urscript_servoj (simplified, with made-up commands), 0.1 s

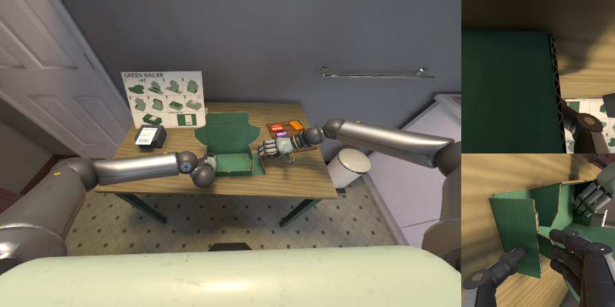R joints 76 56 -102 91 -32 29 42, 555 -169 865, 8 76 -64, -1 65 76, 31, tips 0 -26 145, 23 23 147, 0 23 147, -23 23 147. L joints 58 33 -91 112 -49 -79 46, 557 100 836, 76 8 -65, -2 100 9, 3, tips 0 12 144, 23 -11 146, 0 -9 146, -23 -8 145. Torso joints 741. Base. Camera 129 -3 1459, 59 -2 -80, -3 -100 0
right: servoj([1.3276, 0.9844, -1.7848, 1.5904, -0.5576, 0.5109, 0.7369])
right: rq_move(191)
right: set_thumb([0.000, -0.026, 0.145])
right: set_index([0.023, 0.023, 0.147])
right: set_middle([0.000, 0.023, 0.147])
right: set_ring([-0.023, 0.023, 0.147])
left: servoj([1.0188, 0.5846, -1.5955, 1.9586, -0.8535, -1.3843, 0.8022])
left: rq_move(248)
left: set_thumb([0.000, 0.012, 0.144])
left: set_index([0.023, -0.011, 0.146])
left: set_middle([0.000, -0.009, 0.146])
left: set_ring([-0.023, -0.008, 0.145])
set_torso([0.741])
set_base([0.000, 0.000, 0.0000])

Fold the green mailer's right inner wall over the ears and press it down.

right: servoj([1.3654, 0.9865, -1.8088, 1.6033, -0.6184, 0.4397, 0.7246])
right: rq_move(184)
right: set_thumb([0.000, -0.030, 0.146])
right: set_index([0.023, 0.023, 0.146])
left: servoj([1.0182, 0.5819, -1.5961, 1.9579, -0.8546, -1.3862, 0.8009])
left: rq_move(255)
left: set_thumb([0.000, -0.012, 0.130])
left: set_index([0.023, 0.001, 0.141])
left: set_middle([0.000, 0.004, 0.140])
left: set_ring([-0.023, 0.001, 0.141])
set_base([0.000, 0.000, 0.0005])
